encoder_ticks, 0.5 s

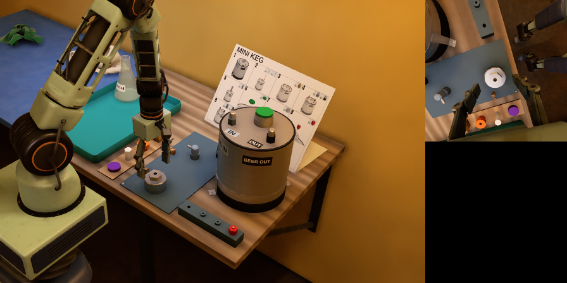R joints 19 33 27 130 -36 25 -49, 393 27 874, 0 0 -100, -100 7 0, 88. Torso joints 400. Base. Camera -428 -765 1813, 65 46 -60, 60 -79 5
2267,2422,2351,3522,1638,2329,1489,88,400,0,0,2048

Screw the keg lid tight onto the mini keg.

2240,2456,2312,3515,1608,2298,1511,78,400,0,0,2048
